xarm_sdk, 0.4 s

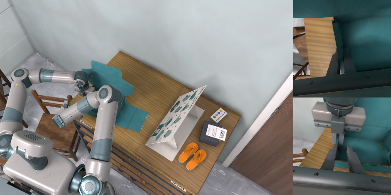R 527 120 101, 82 3 -57, 2 -100 -3, 30. L 593 141 19, 0 0 -100, 2 -100 0, 9. Base. Camera -111 -580 1544, 49 21 -85, 39 -92 0
right.set_servo_cartesian([526.5, 120.1, 101.3, -176.8, -55.0, -1.5])
right.set_gripper_position(199)
left.set_servo_cartesian([592.6, 140.5, 19.2, -179.8, -0.1, 1.0])
left.set_gripper_position(62)
base.move(0.0, 0.0, 0.0)

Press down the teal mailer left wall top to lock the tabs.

right.set_servo_cartesian([526.4, 118.8, 88.4, -180.2, -52.0, 1.5])
left.set_servo_cartesian([592.6, 140.5, 19.5, -180.1, -0.2, 1.0])
left.set_gripper_position(52)
base.move(-0.1, 0.1, 0.0)
